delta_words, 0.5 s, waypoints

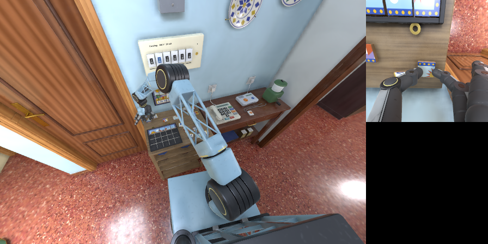R -323 862 723, -1 100 3, -96 0 -29, 21, tips 0 -22 176, 30 111 168, 0 22 179, -30 111 168. Camera 893, 0 78 62, 100 0 0

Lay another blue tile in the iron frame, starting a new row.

R right 4 up 23 near 9 cw 4 close 15t500509497i500496503m500485495r500486507
